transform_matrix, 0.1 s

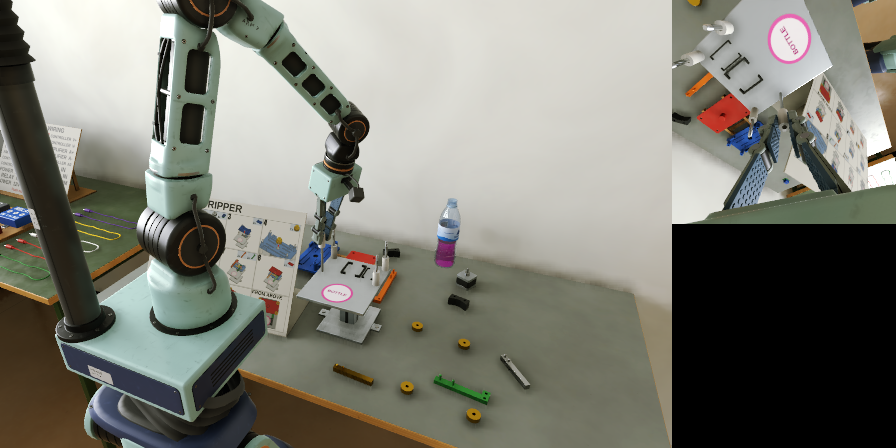R 365 -94 246, 9 25 -96, -94 34 0, 14. Base. Camera -459 -486 743, 81 35 -46, 40 -92 0
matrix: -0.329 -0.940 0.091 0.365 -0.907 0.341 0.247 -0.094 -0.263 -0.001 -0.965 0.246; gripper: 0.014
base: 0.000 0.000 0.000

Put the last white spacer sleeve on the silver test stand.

matrix: -0.329 -0.940 0.091 0.366 -0.907 0.342 0.247 -0.094 -0.263 -0.001 -0.965 0.222; gripper: 0.007
